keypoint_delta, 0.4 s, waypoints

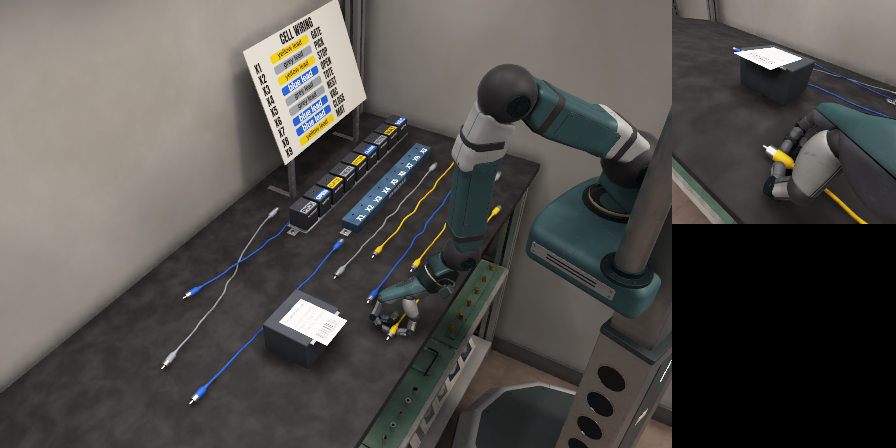R 110 1031 886, -16 88 -44, -94 0 34, 7, tips 18 27 106, 19 54 108, 6 43 75. Base. Camera 1027, 0 63 77, 100 0 0

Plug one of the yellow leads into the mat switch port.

R500497499495501504508501499t501518492i503486489m500500495 B500500500
